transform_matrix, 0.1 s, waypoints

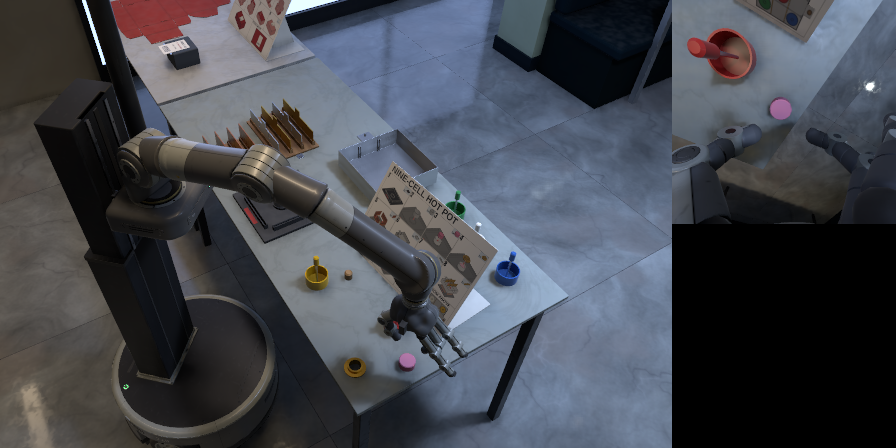R 775 -176 907, 4 -1 -100, 95 -32 5, 56, tips 0 -41 164, 30 125 157, 0 38 166, -30 121 161. Base. Camera 779 -1010 2199, -16 67 -73, 97 23 0
matrix: 0.317 0.947 0.043 0.775 0.948 -0.317 -0.014 -0.176 0.000 0.045 -0.999 0.907; gripper: 0.056; thumb: 0.000 -0.041 0.164; index: 0.030 0.125 0.157; middle: 0.000 0.038 0.166; ring: -0.030 0.121 0.161
base: 0.000 0.000 0.000

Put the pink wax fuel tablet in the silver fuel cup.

matrix: 0.317 0.947 0.055 0.775 0.948 -0.317 -0.019 -0.174 -0.001 0.059 -0.998 0.853; gripper: 0.057; index: 0.030 0.124 0.157; middle: 0.000 0.039 0.166; ring: -0.030 0.125 0.157
